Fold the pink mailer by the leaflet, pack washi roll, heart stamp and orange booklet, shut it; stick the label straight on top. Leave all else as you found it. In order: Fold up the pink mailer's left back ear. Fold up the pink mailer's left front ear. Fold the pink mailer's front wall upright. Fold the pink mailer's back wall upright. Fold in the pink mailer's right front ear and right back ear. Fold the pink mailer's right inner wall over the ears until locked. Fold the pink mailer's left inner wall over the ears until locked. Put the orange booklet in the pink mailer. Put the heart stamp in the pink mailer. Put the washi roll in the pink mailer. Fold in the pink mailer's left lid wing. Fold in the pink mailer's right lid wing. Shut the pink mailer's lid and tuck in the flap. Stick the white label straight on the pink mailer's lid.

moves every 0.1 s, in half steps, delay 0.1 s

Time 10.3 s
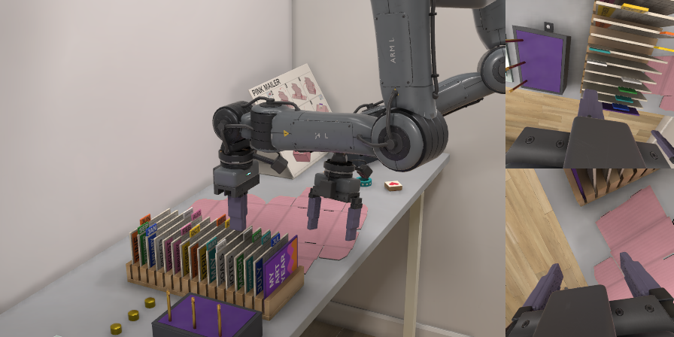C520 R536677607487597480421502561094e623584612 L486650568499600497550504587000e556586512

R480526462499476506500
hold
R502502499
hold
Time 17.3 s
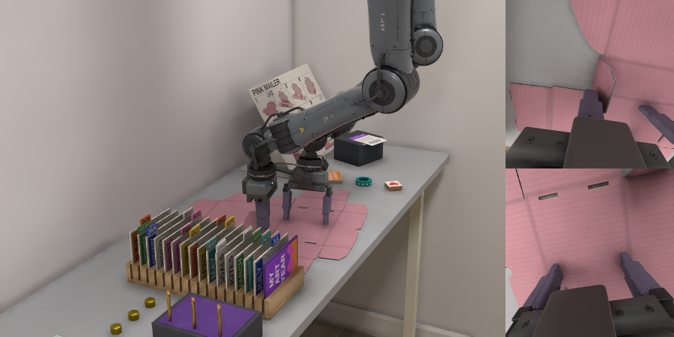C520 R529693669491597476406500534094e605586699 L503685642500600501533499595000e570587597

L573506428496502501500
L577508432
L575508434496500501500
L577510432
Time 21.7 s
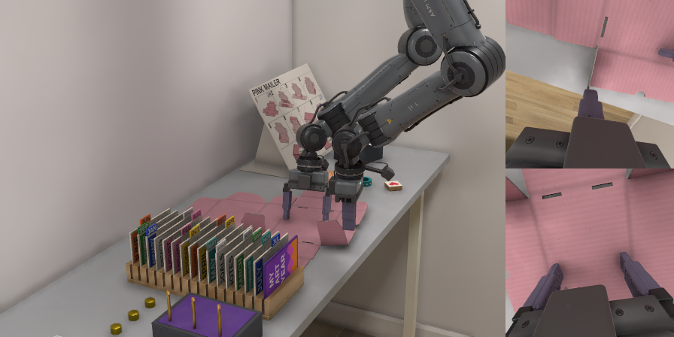C520 R529693669491597476406500534093e605586699 L550680630501600499533501594000e600573578

L445478521
L442488521
L442498521
L446508519
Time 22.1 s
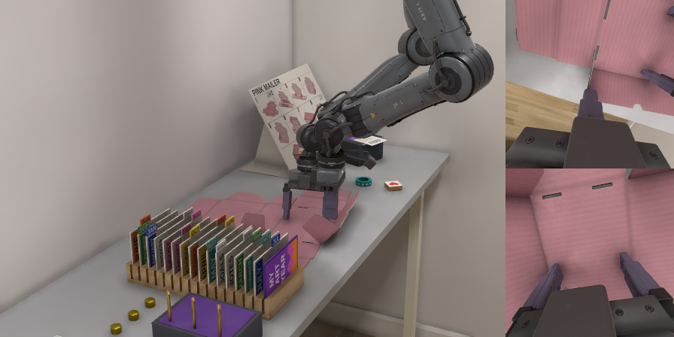C520 R529693669491597476406500534093e605586699 L538675635500600499533501594000e594577580

L453516515
L473522504
L492522496
L504518492
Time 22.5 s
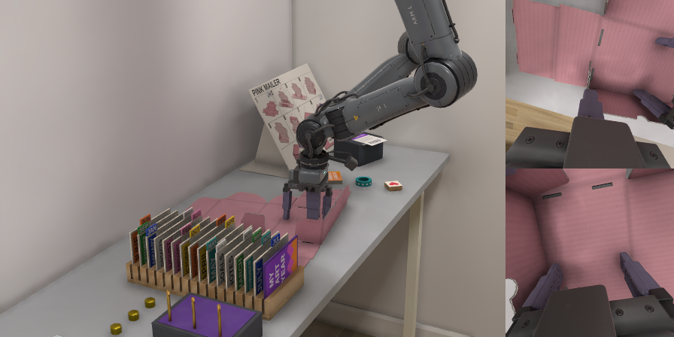C520 R529693669491597476406500534093e605586698 L530676638499600500533500594000e590580584

hold
L508516491
hold
R507518499
R501506504500502500500
R495490509500504500500
R493454511
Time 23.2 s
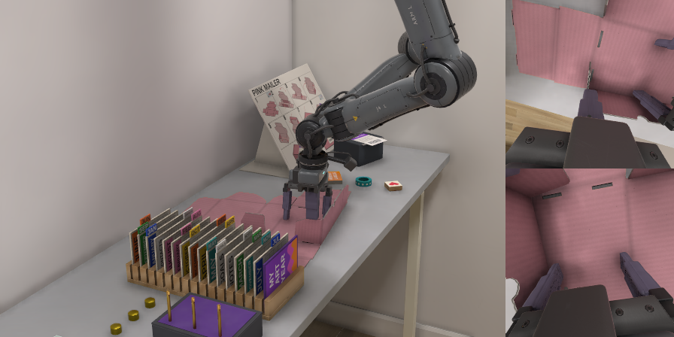C520 R529693669491597476406500534093e605586698 L530677638499600500533500594000e590580585

R497418503
R507408496e552488491
R515414490499500498500
R542446466498500494500
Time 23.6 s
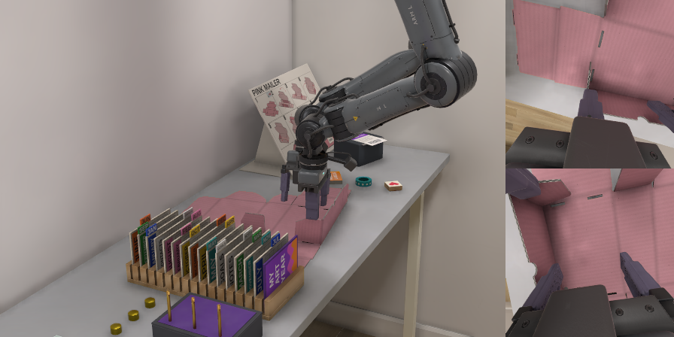C520 R528678670491597476407500536094e613585698 L530676638499600500533500594000e590580584

R564486445497500490500
R552534450496500493500
R520568471
R487578487
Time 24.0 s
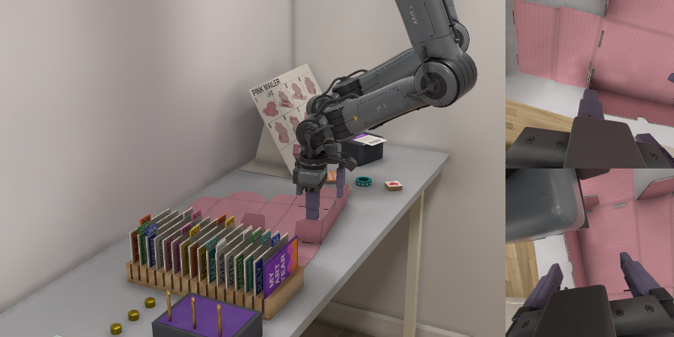C520 R538674661495597474407505536094e620583697 L530676637499600500533500594000e590580585

R471574493
R474554500
R487532503
R500524503
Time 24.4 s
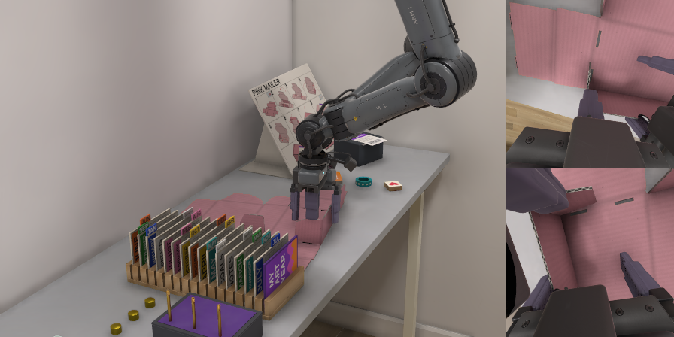C520 R533689659496596474407505536094e607585696 L530677638499600500533500594000e589580585

R506526501 L509514492499504498540
R513526500 L509496492499516498540
R517534502 L505478493499530498540
R518534500 L485478504500538500540
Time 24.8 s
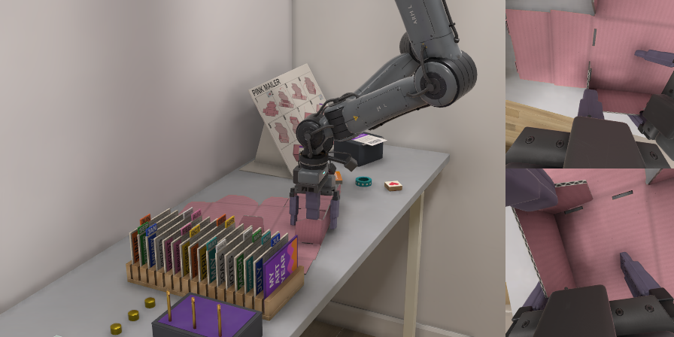C520 R533692660492596475407502536094e606585696 L531675637500600500541500591007e588580581

L468490511500538500540
L463500512499538498540
L463502512499538498540
L460500512502538499536
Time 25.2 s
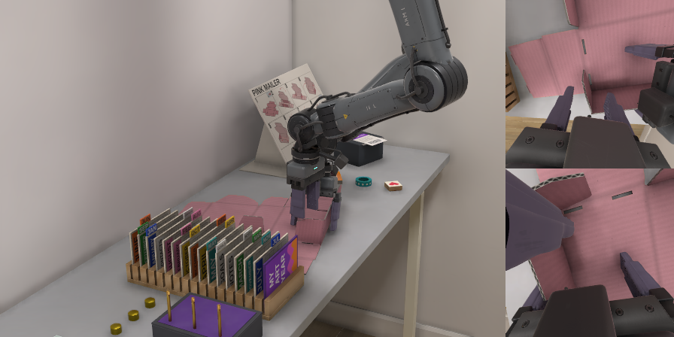C520 R533693659489596476407499536094e607585697 L525673639500600499563501578058e582582580

L462500510502536499500
L463500512500536500500
L463502512500538500500
L463502512500538500500
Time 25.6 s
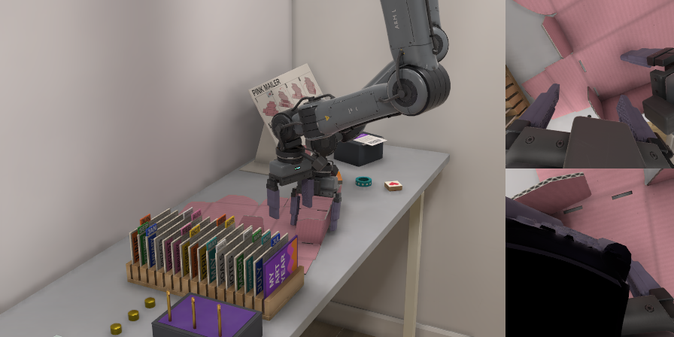C520 R533693659489596476407498536094e607585697 L516674642500600500582500557094e575584582

L463500512500536500500
L463500512500536500500
L463502512500538500500
L462500513500538500500
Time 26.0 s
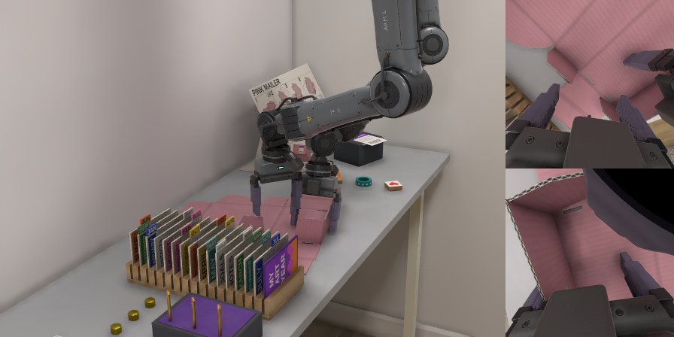C520 R533693659489596476407498536094e607585697 L508674645500600500595500531094e567586585

L460500512500536500500
L463502512500536500500
L465504511500538500500
L472518510500538500500
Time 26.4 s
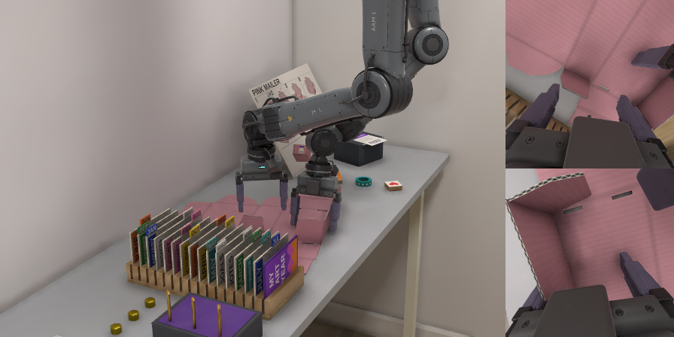C520 R533693659489596476407498536094e607585697 L498674649500600500600500498094e556587589

L481536505500538500500
L493554501500536500500
L499562498500534500500
L502540499502522499500
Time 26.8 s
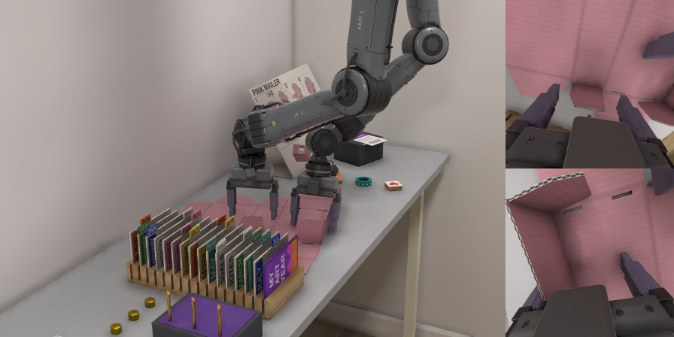C520 R533693659489596476407498536094e607585697 L494682650499600500596500473094e548587590

L503512497
L503502497500500500500
hold
hold
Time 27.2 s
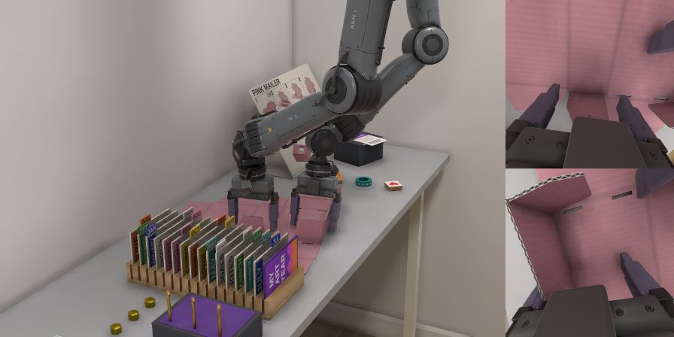C520 R533693659489596476407498536094e607585697 L495687650500600500593500464094e545586591

L511500478500490500500
L521496462499482498500
L530486468498488494500
L531472485498496491500
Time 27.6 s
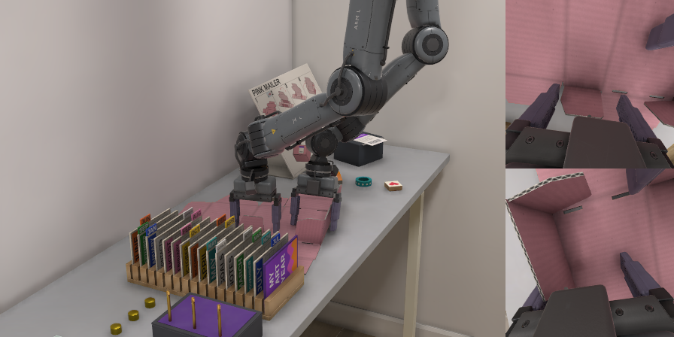C520 R533693659489596476407498536094e607585697 L497687646500600500596500471094e548586588

L544470487496500488500
L551472487494502487500
L557478484
L560486482
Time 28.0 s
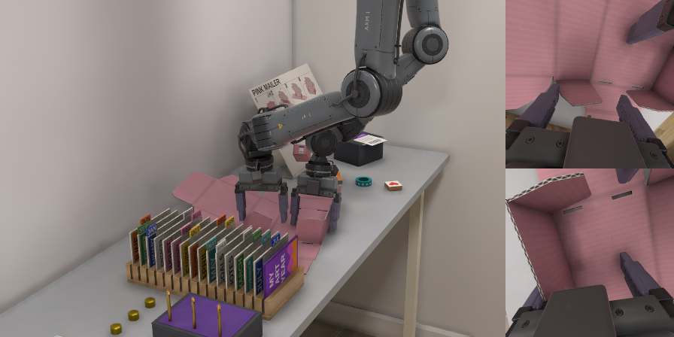C520 R533693659489596476407498536093e607585697 L502679644505600499596495472094e556587586

L563494479499500496500
L562502481499500498500
L556514483500500503500e521492462
L548522486501500507472e507490455
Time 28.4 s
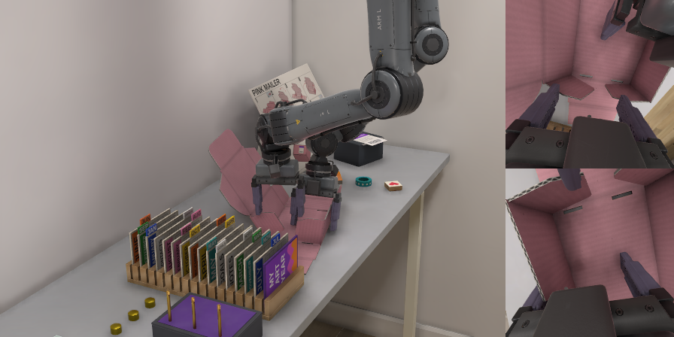C520 R533693659489596476407498536094e607585697 L512675641504600499596496472094e563585579

L535526489500502503500
L518524493
L518526493499500496500
L519528495
